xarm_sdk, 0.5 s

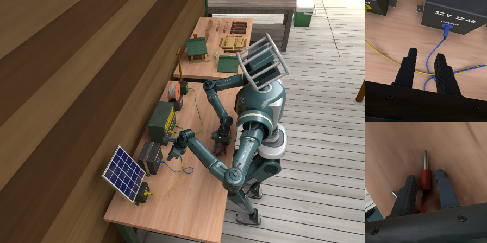R 240 162 19, 17 46 -87, 94 -35 0, 29. L 465 365 184, 52 1 -86, 0 -100 -1, 27. Base. Camera 76 1189 1298, 24 -68 -69, -96 -25 -9
right.set_servo_cartesian([240.3, 161.6, 19.1, 179.8, -29.7, 69.9])
right.set_gripper_position(223)
left.set_servo_cartesian([464.7, 365.1, 184.3, -179.4, -31.2, -0.1])
left.set_gripper_position(206)
base.move(0.0, 0.0, 0.0)

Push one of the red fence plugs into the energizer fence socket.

right.set_servo_cartesian([240.5, 161.4, 11.4, 179.7, -29.5, 69.9])
right.set_gripper_position(0)
base.move(0.1, 0.0, 0.0)
